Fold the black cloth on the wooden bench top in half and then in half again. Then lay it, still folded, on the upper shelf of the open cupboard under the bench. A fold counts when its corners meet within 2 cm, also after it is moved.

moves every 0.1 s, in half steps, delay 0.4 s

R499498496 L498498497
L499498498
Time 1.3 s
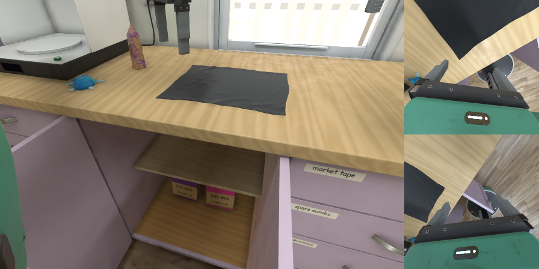C538 R563508315500600500547500412110e577465224 L482528368500600500547500412110e391487381

hold
R499498498 L501500502499500498500
L502502506498500497500
L503504508495502496500e500510500
L505506509495502496500e500508500
L507508512494502495500e501510502
L510512513492502493500e502518503
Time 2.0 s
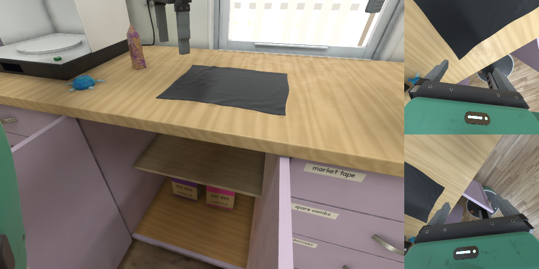C538 R563508315500600500547499412110e577465224 L482528368500600499547499412110e391490381

L512512516492504493500e507524502
L515516516491504495500e509534508
L521518517489506493500
L525520516491508492500e518544507
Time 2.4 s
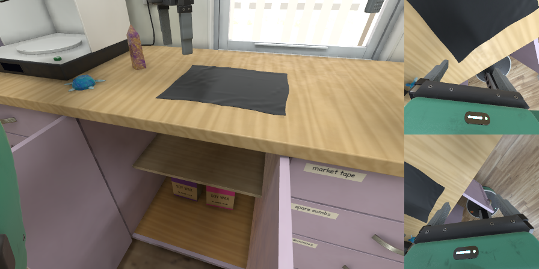C538 R563508315500600500547499412110e577465224 L484530371504600494545493411110e391492381

L528524516491510492500e521540507
L534522514490510490500e526540508
L540524512490512490500e533540510
L544524511491514492500e541536511
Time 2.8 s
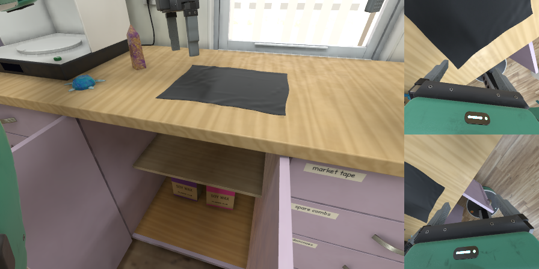C538 R563508315500600500547499412110e577465224 L488534375508599486541484410110e393500382

L550524509493516491500e550536512
L556524507494516492500e554528514
L558522506497518492500e558526513
L559516505497520492500e558514513
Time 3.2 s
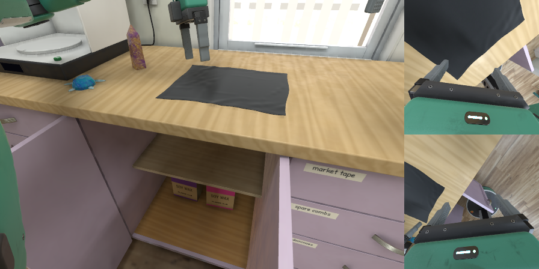C538 R563508315500600500547499412110e577465224 L496540379513597478532475409110e400507384

L562516502499520493500e563510512
L565512503502520493500e567506511
L565508503504522495500e570494512
L564504504506522495500e569486510
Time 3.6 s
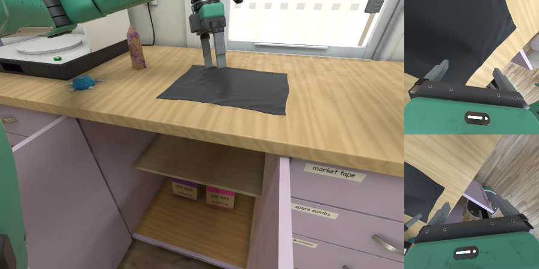C538 R563508315500600500547499412110e577465224 L509545381514595471518469407110e411512387

L559500505508520497500e565480508
L553498510510520500500e563472507
L545494518513518500500e559470505
L538490523513516500500e551462504
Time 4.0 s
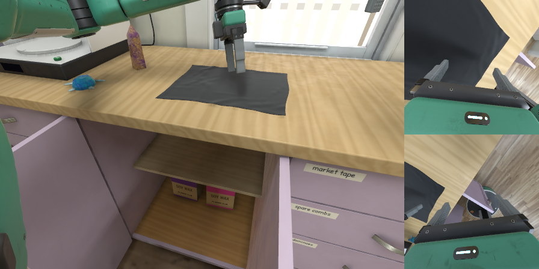C538 R563508315500600500547499412110e577465224 L523548382513595470501470405110e426511389

L531488527514516502500e547460502
L525484532515514503500e546460500
L521482534515512503500e537458499
Re499506506 L519480534514510502500e533458497
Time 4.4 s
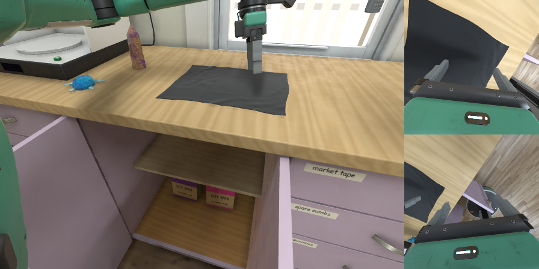C538 R563508315500600500547499412110e577465224 L534548386509597476487477404110e438504390

Re499504506 L515476532512508503500e532462495
L510474533514508505500e529464495
L508476529512508503500e526464495
L505476526511506501500e519468495
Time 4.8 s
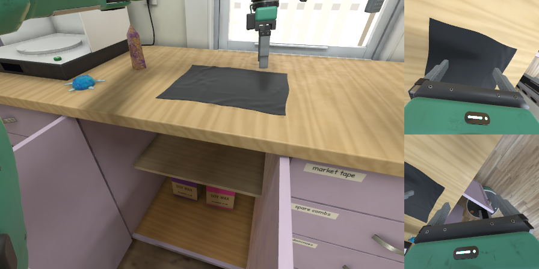C538 R563508315500600500547499412110e577465224 L540545393505599485477487404110e445494390

L504476525510504503500e516476495
L503480520510502503500e516480495
L500486513507502502500e512484496
L499488508e510490497
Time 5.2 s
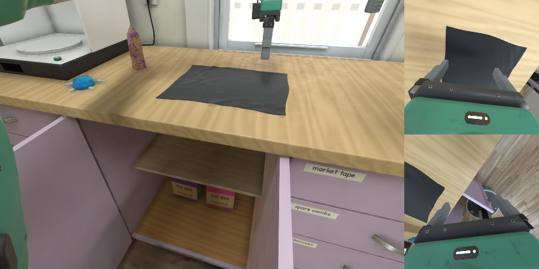C538 R563508315500600500547499412110e577466224 L542541401502600494472494404110e449487389

L500492503
L499496498502500499500
hold
hold
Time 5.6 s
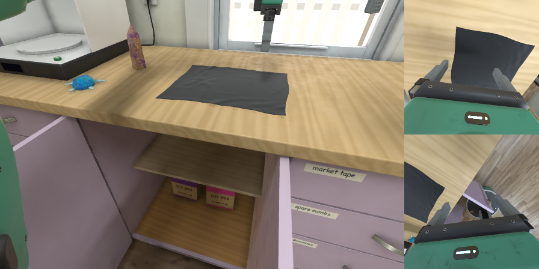C538 R563508315500600500547499412110e577465224 L543537405500600499470499405110e450483389

hold
hold
hold
L499494496
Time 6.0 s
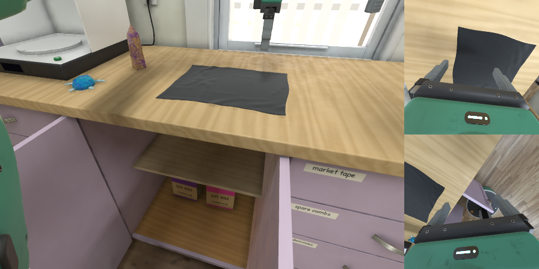C538 R563508315500600500547499412110e577465224 L543537405500600500470500405110e450483389

hold
L499496496
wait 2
R508494491 L499510506501500502485
R519490485 L502524516501500502460
R531484478 L506536521
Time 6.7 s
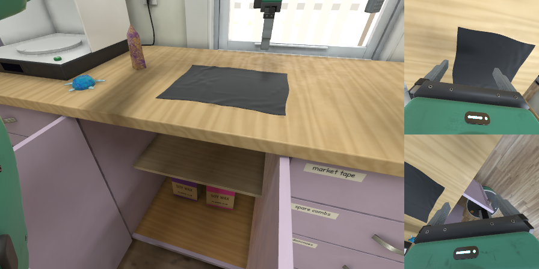C538 R563508315500600500547499412110e577465224 L543536405500600500470500405110e450482389

R540480474 L508542524500500500460
R553474467 L507544525500500500470
R561472461 L504544525502500499482
R565468457 L503544523
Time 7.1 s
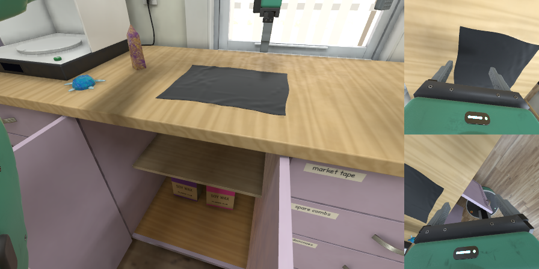C538 R567506313500600500547499412110e578465222 L544541409500600500470500405070e452484389

R564470458 L505542519e522514496
R557474463 L504540515500500500500
R548478470 L503534510
R533482477 L499524506
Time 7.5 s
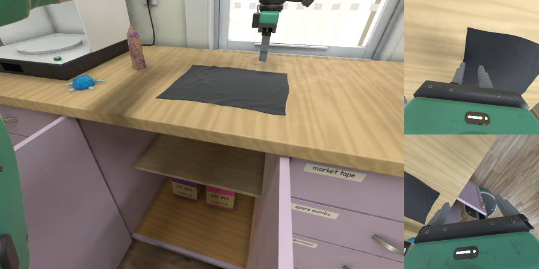C538 R580501306500600500547500412110e581464214 L545552414500600500470500405032e455489388

R522486483 L498514501
R510492490
hold
hold
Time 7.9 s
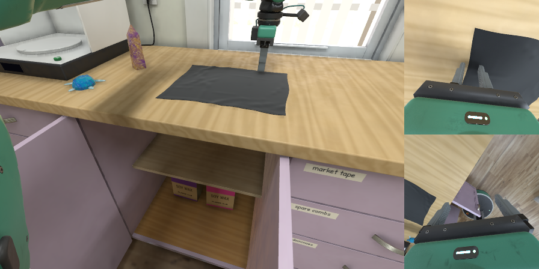C538 R591496299500600499547499412110e582463209 L546560417499600500470500405032e457492388

hold
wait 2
R498498494
hold
R498496494
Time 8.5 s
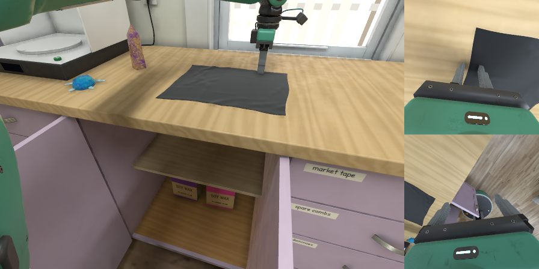C538 R592495298500600499547499412110e582463209 L546560417500600500470500405032e457492388

hold
R498498497
hold
L500500497
L500504497
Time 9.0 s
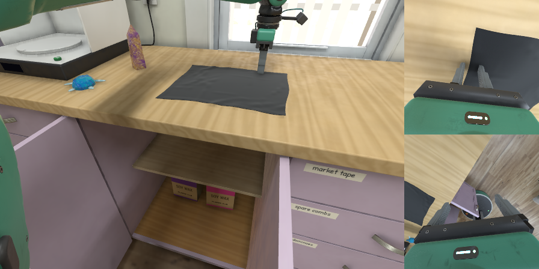C538 R592495298500600499547499412110e582462208 L546560417500600500470500405032e457492388

L498504497
L498504497
hold
hold
hold
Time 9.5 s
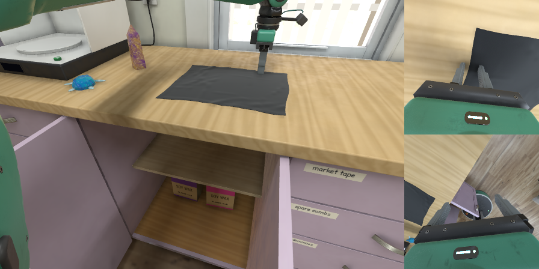C538 R592495298500600499547499412110e582462208 L546561417500600500470500405032e458492388

L499504496500500500492
L497504492
L494504489500500500489
L496504488
L496504488502500499492
L496504488
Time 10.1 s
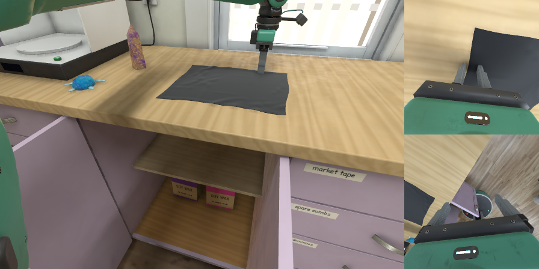C538 R592495298500600499547499412110e582463208 L546561417500600500470500405024e457493388

L494504489500500500495
L496504488
L497504490
hold
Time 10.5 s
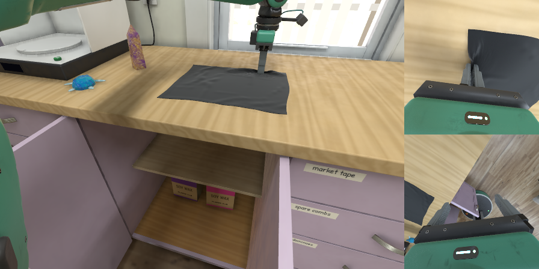C538 R592495298500600499547499412110e582463208 L545561415500600500470500405006e456492388

L498504494
hold
hold
hold
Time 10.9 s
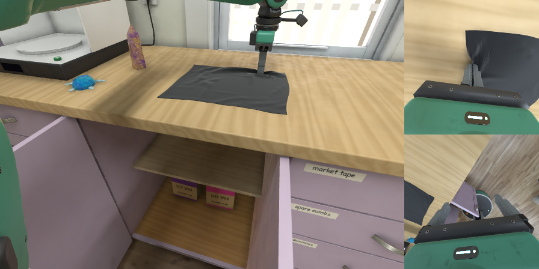C538 R592495298500600499547499412110e582463208 L545561414500600500470500405002e455492388

L497494490
L495482484503500500500
L492464476504500499500
L488450469506500498500
L488446461506500498500
L487444457506500498500e481476502
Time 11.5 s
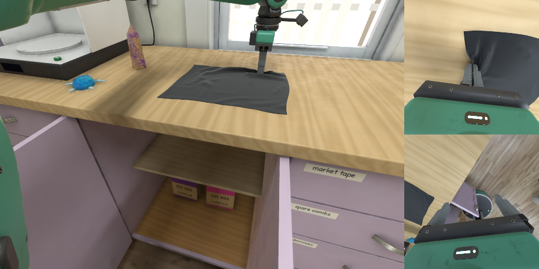C538 R592495298500600499547499412110e582463208 L544560413500600501470501405002e454492389

L484444454507500499500e483474501
L484446449509500498500e483480501
L483446445509500498500e480484500
L482444441510500497500e484480499
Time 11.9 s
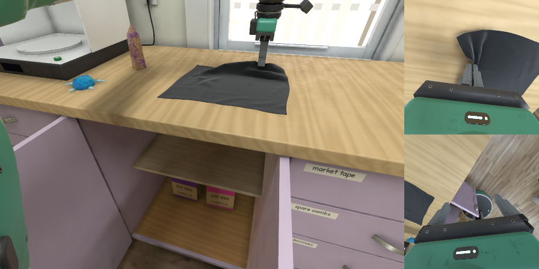C538 R592495298500600499547499412110e582462208 L542549405502600505470506405002e448487389

L478454436512500496500e484484499
L479466433515500496500e484486499
L477488432516500495500
L480510435516500495500
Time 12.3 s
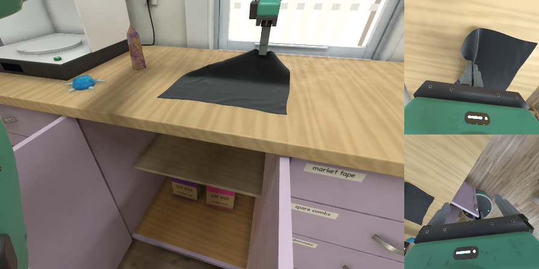C538 R592495298500600499547499412110e582462208 L538537394504599513470513405002e442483390

L484520449513500497500
L490518465509500498500
L495510481
hold
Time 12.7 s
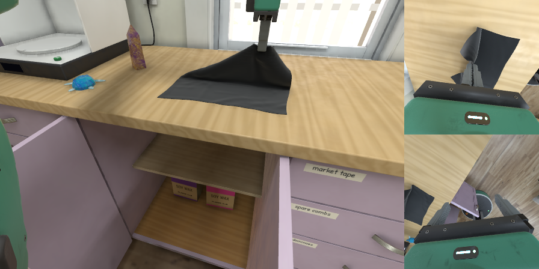C538 R592495298500600499547499412110e582462208 L534535380508597524471525408002e439481390

hold
hold
hold
hold
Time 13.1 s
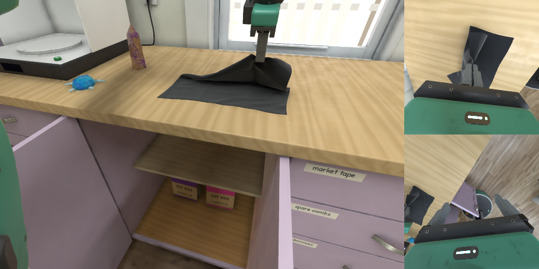C538 R592495298500600499547499412110e582462208 L533538375509596528471529409002e439482390

hold
hold
L495506486504500499500
L489516473510502497500
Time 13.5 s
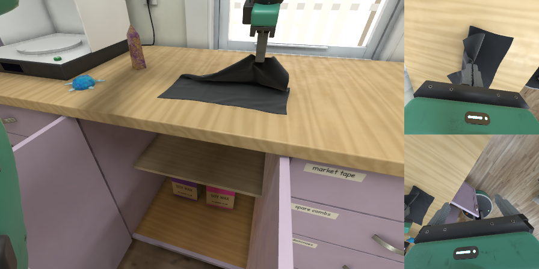C538 R592495298500600499547499412110e582462208 L533538376508596528471529409002e439482390

L487526464512502496500
L487532460514500495500
L487536460512500496500
L487536460510500497500e520504500
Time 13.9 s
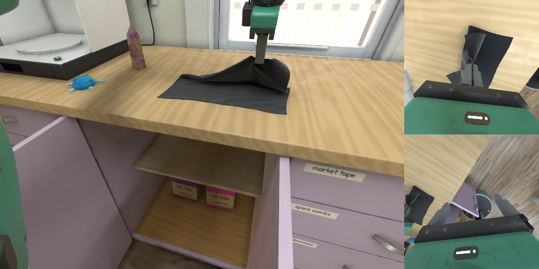C538 R592495298500600499547499412110e582462208 L532539373510595531471532410002e439482390

L487538464510500497500
L491536469509500498500
L493534475506500498500
L494530479504500499500
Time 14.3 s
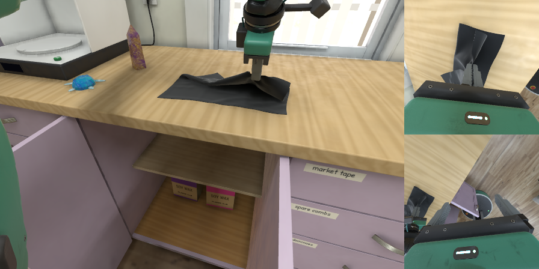C538 R592495298500600499547499412110e582462208 L529548365513591539472541413002e442484390

L493522485504500499500
L494512489
L498504494
hold
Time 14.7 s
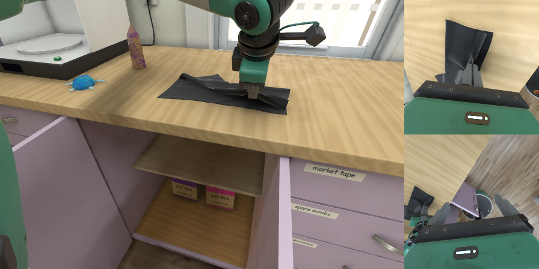C538 R592495298500600499547499412110e582462208 L527555360514589544473546416002e446487390

hold
hold
hold
L499498498502500499518
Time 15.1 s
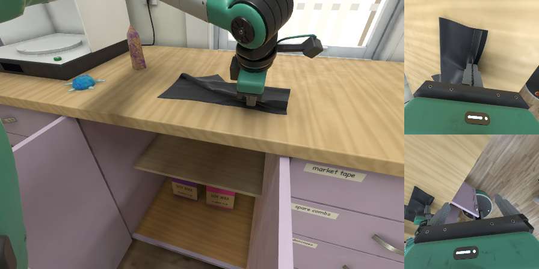C538 R592495298500600499547499412110e582462208 L527557359514588545473547416002e447488390

hold
L500498497500500500500
L500496497
L496486495
L493468491500502500500
